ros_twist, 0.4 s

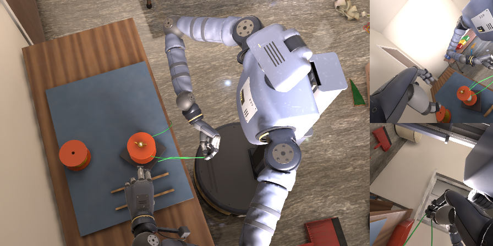R 267 113 956, 26 89 -37, -96 29 1, 0, tips 16 45 125, 23 50 126, 6 47 125, -10 43 56, -22 42 51. L 500 247 1230, 13 -48 -87, 11 87 -47, 55, tips 15 -12 124, 24 -82 125, 7 -82 125, -10 -40 66, -21 -39 60. Base. Camera 429 506 2355, -7 -36 -93, -99 15 1

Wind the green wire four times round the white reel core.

right_twist: {linear: {x: -0.017, y: -0.118, z: 0.007}, angular: {x: 0.14, y: -0.03, z: 0.07}}
right_gripper: {position: 0.000}
right_thumb: {thumb_x: 0.000, thumb_y: 0.000, thumb_z: 0.000}
right_index: {index_x: 0.000, index_y: 0.000, index_z: 0.000}
right_middle: {middle_x: 0.000, middle_y: 0.000, middle_z: 0.000}
right_ring: {ring_x: 0.000, ring_y: 0.000, ring_z: 0.000}
right_little: {little_x: 0.000, little_y: 0.000, little_z: 0.000}
left_twist: {linear: {x: 0.000, y: 0.000, z: 0.000}, angular: {x: 0.00, y: 0.00, z: 0.00}}
left_gripper: {position: 0.056}
left_thumb: {thumb_x: 0.000, thumb_y: 0.000, thumb_z: 0.000}
left_index: {index_x: 0.000, index_y: 0.000, index_z: 0.000}
left_middle: {middle_x: 0.000, middle_y: 0.000, middle_z: 0.000}
left_ring: {ring_x: 0.000, ring_y: 0.000, ring_z: 0.000}
left_little: {little_x: 0.000, little_y: 0.000, little_z: 0.000}
cmd_vel: {linear: {x: 0.000, y: 0.000}, angular: {z: 0.000}}
